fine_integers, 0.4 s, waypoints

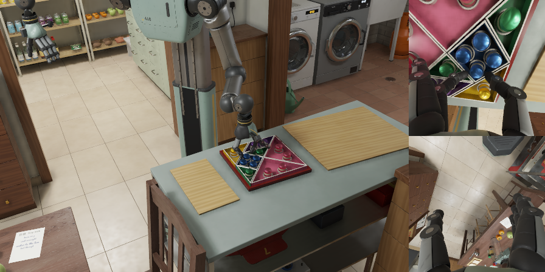R 490 -378 1253, 0 0 -100, 0 100 0, 126, tips 0 -75 145, 23 74 147, 0 74 147, -23 74 147. L 292 497 879, -4 3 -100, 81 -58 -5, 31, tips 0 24 145, 23 -94 137, 0 -24 146, -23 -89 140. Base. Camera 1507 1041 1817, -72 -44 -54, -49 87 -6
49032,-37775,125288,-6,-31393,-12,12610,0,-7532,14508,2303,7365,14673,0,7365,14673,-2303,7365,14673,29240,49687,87925,-27533,-14162,407,3087,0,2440,14521,2303,-9365,13676,0,-2416,14648,-2303,-8918,13978,0,0,0

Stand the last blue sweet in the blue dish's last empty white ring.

49009,-37770,125301,-7,-31388,-28,12610,0,-7528,14510,2303,7360,14675,0,7360,14675,-2303,7360,14675,35505,50625,92829,-27570,-14164,343,6338,0,4238,14472,2303,-9925,13218,0,-4163,14640,-2303,-10150,13022,14,-19,-4
